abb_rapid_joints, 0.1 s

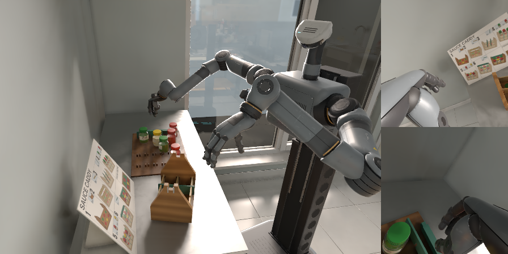R joints 61 99 -92 91 58 -54 108, 525 -663 178, 10 0 -100, 22 -98 2, 17, tips 17 30 124, 25 63 125, 6 63 125, -13 40 66. L joints 52 60 -26 123 58 -99 55, 568 187 398, 0 0 -100, -100 0 0, 96, tips 17 13 122, 29 -106 123, 6 -107 125, -18 -107 121. Torso joints 706. Camera 947 725 811, -39 -80 -45, -90 43 2
T_ROB_R: MoveAbsJ [60.8,98.6,-92.0,91.5,57.7,-53.9,107.7], vmax, fine, tool0;
T_ROB_R: g_MoveTo 16.8;
T_ROB_R: Set_thumb [16.5,30.0,123.7];
T_ROB_R: Set_index [25.0,63.4,124.7];
T_ROB_R: Set_middle [5.6,63.3,125.0];
T_ROB_R: Set_ring [-13.1,40.2,66.3];
T_ROB_L: MoveAbsJ [52.0,60.3,-26.0,122.8,57.9,-99.1,55.4], vmax, fine, tool0;
T_ROB_L: g_MoveTo 96.0;
T_ROB_L: Set_thumb [16.9,12.6,122.0];
T_ROB_L: Set_index [29.1,-106.0,123.5];
T_ROB_L: Set_middle [5.6,-106.9,124.6];
T_ROB_L: Set_ring [-18.0,-107.0,121.0];
Set_torso [705.6];

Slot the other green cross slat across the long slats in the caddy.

T_ROB_R: MoveAbsJ [59.4,95.4,-91.9,88.6,57.6,-57.8,116.8], vmax, fine, tool0;
T_ROB_R: g_MoveTo 17.1;
T_ROB_R: Set_thumb [16.6,29.3,123.8];
T_ROB_R: Set_index [25.5,64.3,124.7];
T_ROB_R: Set_middle [5.6,62.6,125.0];
T_ROB_R: Set_ring [-13.3,40.4,65.6];
